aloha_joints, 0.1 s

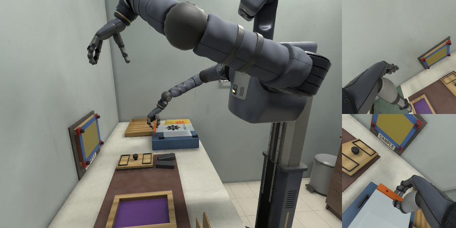R joints 22 81 -47 99 62 -37 27, 477 -472 136, -7 0 -100, 100 -2 -8, 13, tips 16 33 125, 24 61 125, 6 61 125, -11 43 56, -22 41 51. L joints 109 9 -72 70 68 -97 57, 610 -10 569, 0 0 -100, -100 0 0, 96, tips 15 12 123, 21 -106 124, 4 -106 125, -13 -107 122, -28 -104 102. Torso joints 816. Camera 448 675 556, -7 -96 -28, -100 8 -3
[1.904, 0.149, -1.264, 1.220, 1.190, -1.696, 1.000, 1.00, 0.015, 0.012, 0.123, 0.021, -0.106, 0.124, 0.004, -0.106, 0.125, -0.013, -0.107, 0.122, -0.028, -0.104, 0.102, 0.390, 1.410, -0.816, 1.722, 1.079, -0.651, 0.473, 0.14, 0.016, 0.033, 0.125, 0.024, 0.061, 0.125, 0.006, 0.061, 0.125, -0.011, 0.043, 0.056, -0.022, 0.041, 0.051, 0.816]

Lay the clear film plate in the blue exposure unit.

[1.903, 0.149, -1.265, 1.220, 1.190, -1.696, 1.000, 1.00, 0.015, 0.012, 0.123, 0.021, -0.106, 0.124, 0.004, -0.106, 0.125, -0.013, -0.107, 0.122, -0.028, -0.104, 0.102, 0.365, 1.415, -0.829, 1.679, 1.113, -0.599, 0.426, 0.00, 0.017, 0.051, 0.119, 0.022, 0.053, 0.123, 0.005, 0.054, 0.123, -0.011, 0.043, 0.055, -0.021, 0.041, 0.052, 0.816]
